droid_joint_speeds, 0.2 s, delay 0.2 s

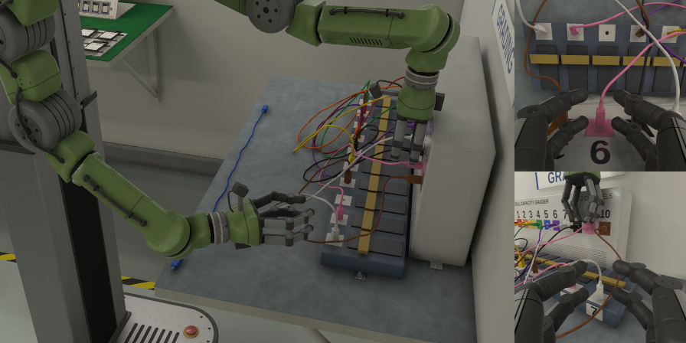R joints 10 -36 34 63 136 -55 -31, 481 -107 110, 87 49 1, 49 -87 6, 28, tips 19 -22 146, 18 22 147, -18 22 147, -18 -22 147. L joints -14 48 16 34 43 -123 -33, 654 53 188, -4 1 -100, 0 100 1, 28, tips 19 22 146, 18 -22 146, -18 -22 146, -18 22 146. Torso joints 828. Base. Camera 610 -1025 816, -20 81 -55, 97 25 2

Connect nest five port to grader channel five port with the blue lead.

[0.00, 0.00, 0.00, 0.00, 0.00, 0.00, 0.00, 0.78, 0.000, 0.000, 0.000, 0.000, 0.000, 0.000, 0.000, 0.000, 0.000, 0.000, 0.000, 0.000, 0.00, 0.04, -0.07, -0.04, -0.05, 0.08, -0.02, 0.78, 0.000, 0.000, 0.000, 0.000, 0.000, 0.000, 0.000, 0.000, 0.000, 0.000, 0.000, 0.000, 0.000, 0.000, 0.000, 0.00]
